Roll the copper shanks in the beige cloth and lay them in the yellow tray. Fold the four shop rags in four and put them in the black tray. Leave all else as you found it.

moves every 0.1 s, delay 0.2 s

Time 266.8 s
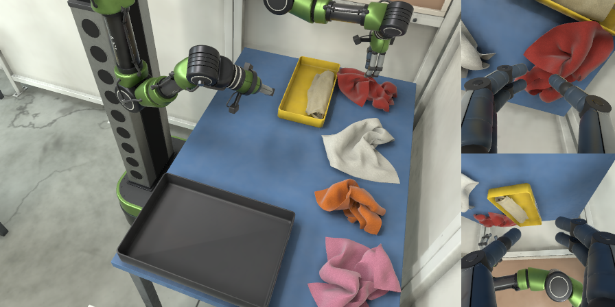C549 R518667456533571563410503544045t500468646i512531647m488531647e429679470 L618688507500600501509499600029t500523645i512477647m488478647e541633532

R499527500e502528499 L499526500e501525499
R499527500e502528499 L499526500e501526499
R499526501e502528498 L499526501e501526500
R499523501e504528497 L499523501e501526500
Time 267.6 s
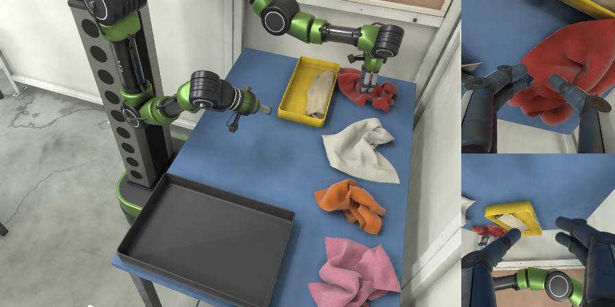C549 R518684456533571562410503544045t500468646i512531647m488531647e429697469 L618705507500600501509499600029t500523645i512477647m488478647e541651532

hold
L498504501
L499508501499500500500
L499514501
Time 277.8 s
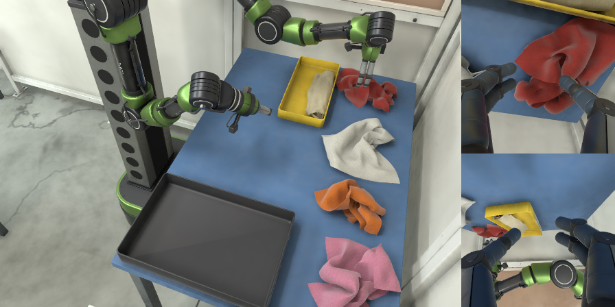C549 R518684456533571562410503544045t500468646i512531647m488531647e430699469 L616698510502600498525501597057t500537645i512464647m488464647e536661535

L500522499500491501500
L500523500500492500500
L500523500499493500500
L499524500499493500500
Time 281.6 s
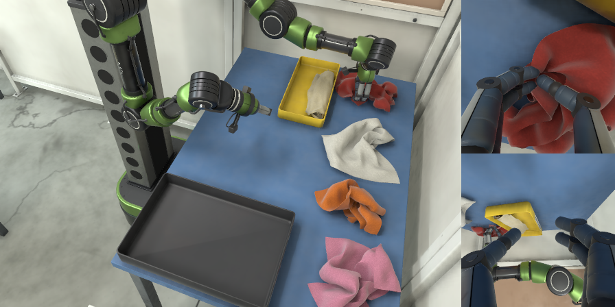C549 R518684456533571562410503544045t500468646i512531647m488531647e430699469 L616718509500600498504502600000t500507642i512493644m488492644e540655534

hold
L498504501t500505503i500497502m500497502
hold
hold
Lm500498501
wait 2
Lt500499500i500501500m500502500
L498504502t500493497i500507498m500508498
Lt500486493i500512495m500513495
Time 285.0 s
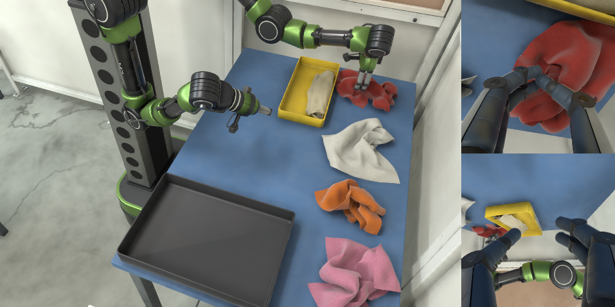C549 R518684456533571562410503544045t500468646i512531647m488531647e430699469 L616707510499600499521501598000t500505644i512497646m488496646e537661535

L496499497500516500500t500523501i500476501m500477501
L496500497500520500500m500483500
L496500497500521500500
L496500497500522500500
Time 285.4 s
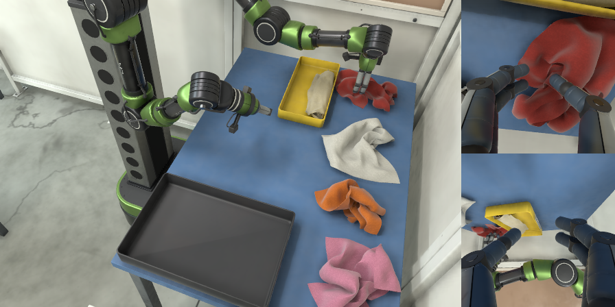C549 R518684456533571562410503544045t500468646i512531647m488531647e430699469 L615707509499600499533501594033t500527646i512477647m488477647e535662535

L496500496499521500500i500498500
L496499496499522499500
L496499496500522499500
L496499496500522499500
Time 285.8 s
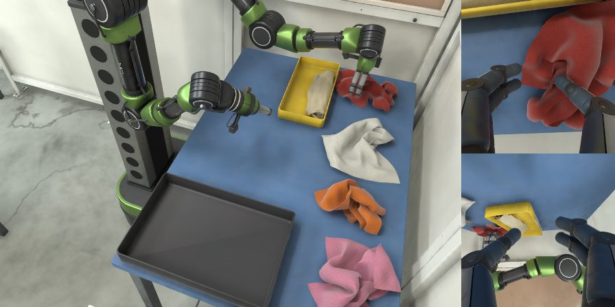C549 R518684456533571562410503544045t500468646i512531647m488531647e430699469 L614707508499600499555502584044t500531645i512470647m488470647e532667536

L496500496500521500500
L496499496500521500500
L495500496500521500500
L496499496499522500500
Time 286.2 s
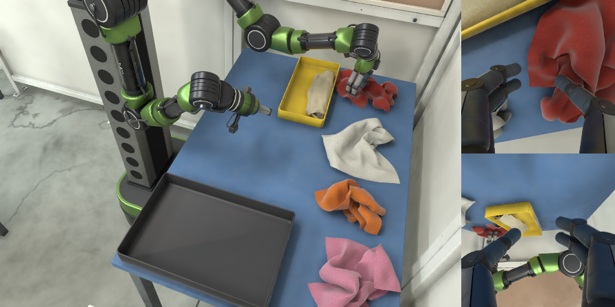C549 R518684456533571563410503544045t500468646i512531647m488531647e430699469 L613707507499600499573502568044t500531645i512470647m488470647e528671538

L496499496499522500500
L496500496499522500500
L496500496500522500500
L496505497500521500500
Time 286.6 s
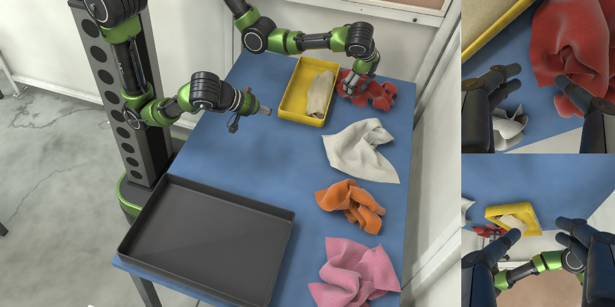C549 R518684456533571562410503544045t500468646i512531647m488531647e430699469 L612707505498600499588502548044t500531645i512470647m488470647e526674539

L497511498500521500500
L499514500499519499500
L499514500499516499500
L499510501
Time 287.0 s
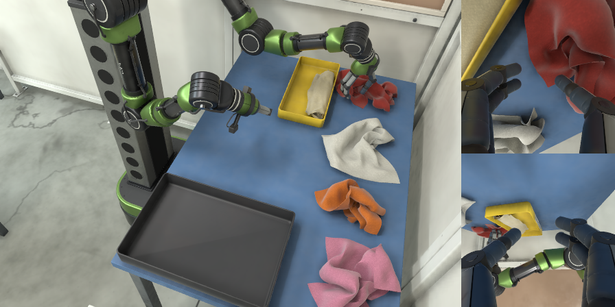C549 R518684456533571562410503544045t500468646i512531647m488531647e430699469 L611709504498600500597502525044t500531645i512470647m488470647e523676541

L499505501500505500500
L499502501500502500500
hold
hold
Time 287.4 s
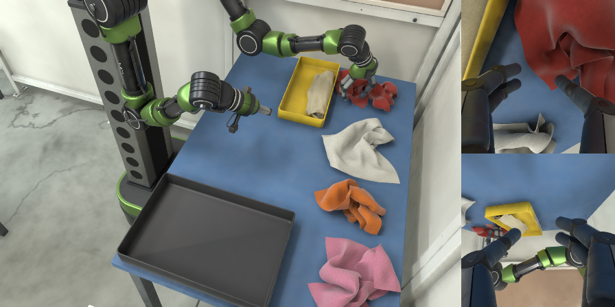C549 R518684456533571562410503544045t500468646i512531647m488531647e430699469 L611713504498600500599502514044t500531645i512470647m488470647e521678543

hold
L499500500500498500500
L499501500500496500500
L499502500500493500500
L499503500500491499500
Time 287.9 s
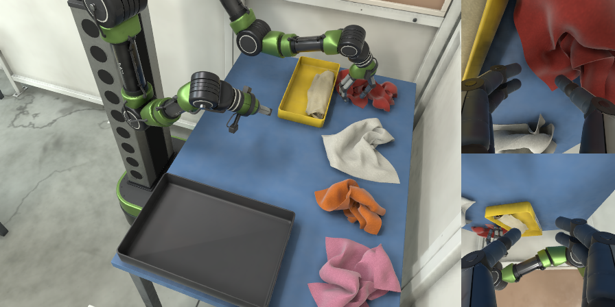C549 R518684456533571562410503544045t500468646i512531647m488531647e430699469 L611713504498600500599502515044t500531645i512470647m488470647e521678543

L499504500500490499500
L499505499500489499500
L499505499501489500500
L499505499501489500500
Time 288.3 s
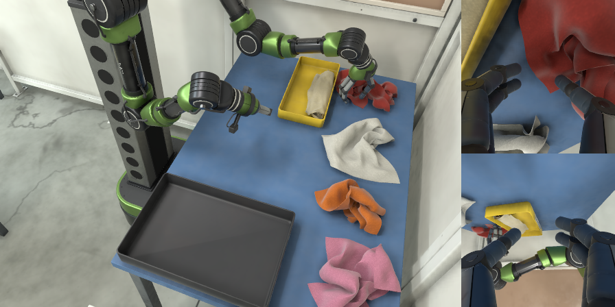C549 R518684456533571562410503544045t500468646i512531647m488531647e430699469 L611714504499600499597501524044t500531645i512470647m488470647e521678542

L499504500500490500500
L499503500500492499500
hold
hold
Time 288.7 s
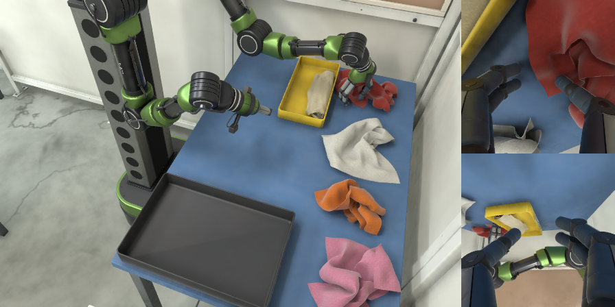C549 R518684456533571562410503544045t500468646i512531647m488531647e430699469 L611716503499600500593501536044t500531645i512470647m488470647e522677541

L499499501500499500500
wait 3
L500500501
L500501501
hold
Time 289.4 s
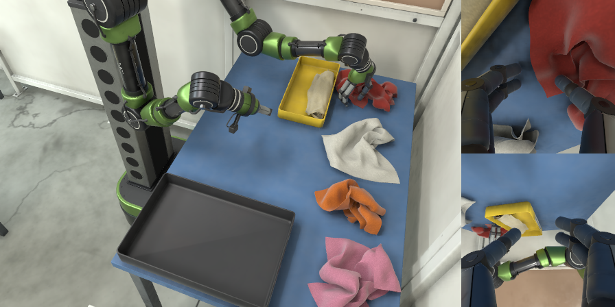C549 R518684456533571562410503544045t500468646i512531647m488531647e430699469 L611716503499600500592501539044t500531645i512470647m488470647e522677541

L499502500
L499502500
L499502500
hold
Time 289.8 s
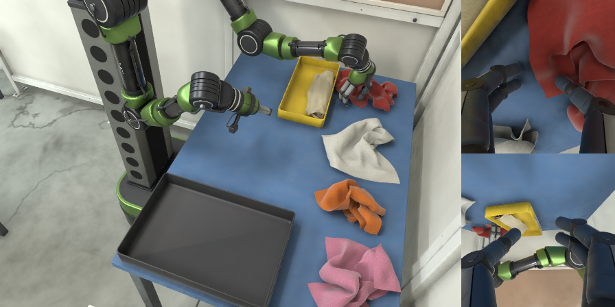C549 R518684456533571562410503544045t500468646i512531647m488531647e430699469 L611717503499600500592501539044t500531645i512470647m488470647e522677541

L499501501
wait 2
L500501501t500492500i500509500m500508500
L501501502t500488500i500512500m500512500
L503502502t500488500i500512500m500512500
L504501503t500496499i500504499m500504499
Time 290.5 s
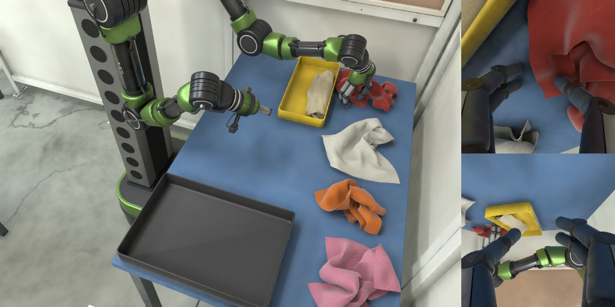C549 R518684456533571562410503544045t500468646i512531647m488531647e430699469 L611717503499600500592501539037t500528645i512473647m488473647e522677541

L504501503t500487496i500510497m500510497
L504501503t500481492i500516494m500515494
L504500503t500482492i500516495m500515495
L504500502t500490496i500510497
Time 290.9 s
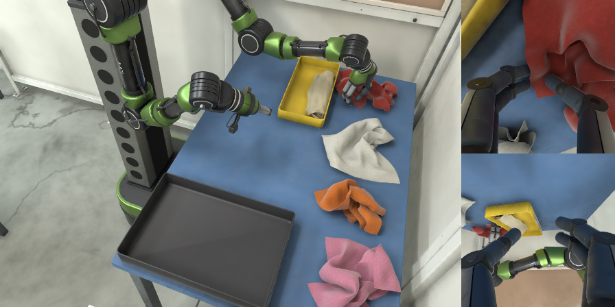C549 R518684456533571562410503544045t500468646i512531647m488531647e430699469 L612718504499600500592501539013t500515643i512484645m488485645e523676541

L503500502t500497500i500505499m500503500
Lt500501502i500501501m500500502
Lt500503503i500500501m500499502
Lt500504503i500499501m500498502
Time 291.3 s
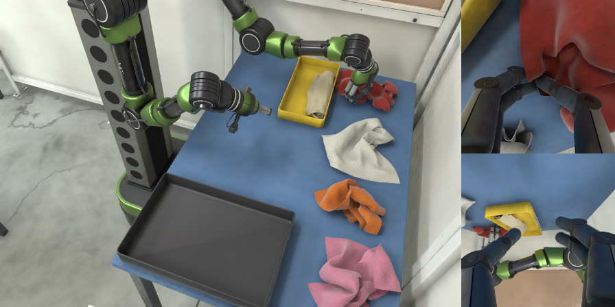C549 R518684456533571562410503544045t500468646i512531647m488531647e430699469 L614718505499600500592501539000t500506640i512491644m488492643e524676541

Li500499501
Lt500504502m500498501
Lt500504502i500499501m500498501
Lt500505502i500499501
Lt500499500i500503499m500502499
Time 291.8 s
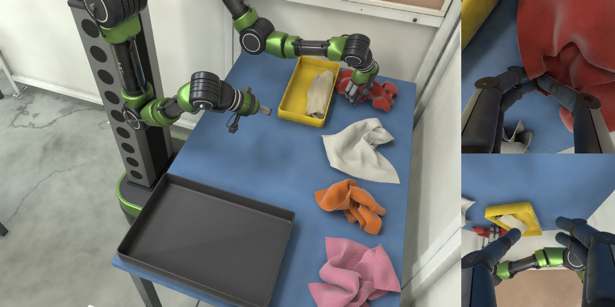C549 R518684456533571562410503544045t500468646i512531647m488531647e430699469 L614718505499600500592501539001t500508642i512490645m488491645e524675541

Lt500491497i500509497m500508497
Lt500484492i500514494m500514494
Li500513494
Lt500486493m500512495
hold
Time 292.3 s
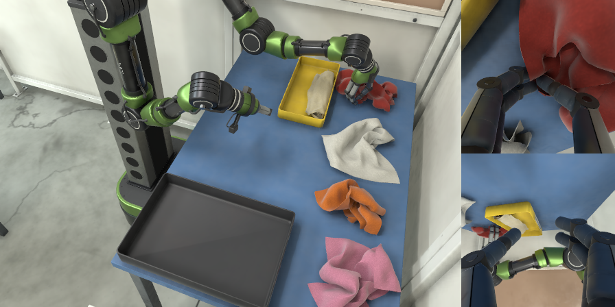C549 R518684456533571562410503544045t500468646i512531647m488531647e430699469 L614718505500600500592501539000t500506642i512493645m488493644e524675541

Li500512495
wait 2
L499496501m500512495
L499491501
L500484502
L501478503500501500500
L501475505500503499500t500486493i500512494
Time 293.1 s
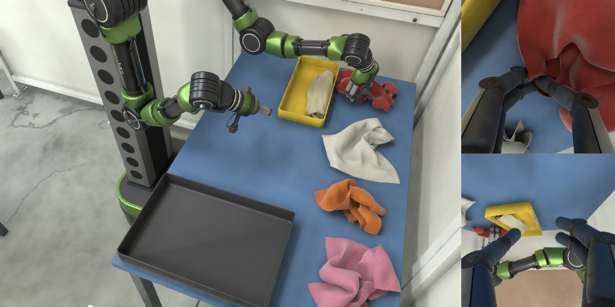C549 R518684456533571562410503544045t500468646i512531647m488531647e430699469 L614717505499600500592501539000t500505642i512494645m488494644e524676541

L501473506500505498500m500512494
L501474507499507498500
L501474508499508497500
L501474508500508497500
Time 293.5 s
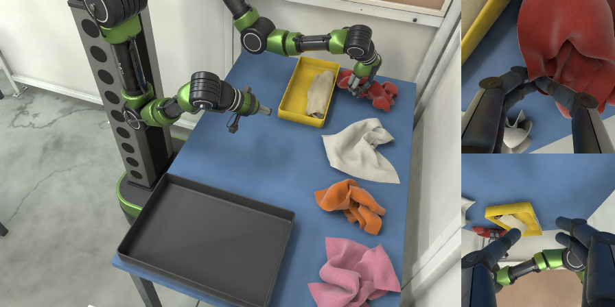C549 R518684456533571562410503544045t500468646i512531647m488531647e430699469 L615710506500600500593500536000t500505642i512494645m488494645e525675541

L502474508500508497500
L502473508500508497500
L502473508499509497500
L502474508499509497500
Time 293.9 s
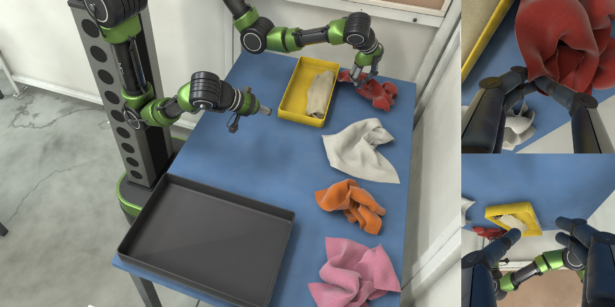C549 R518684456533571562410503544045t500468646i512531647m488531647e430699469 L615701508503600499596497528000t500505642i512494644m488494645e525676542

L502475508500508498500i500512495
L501478507500507498500
L501482505500505498500
L500489504
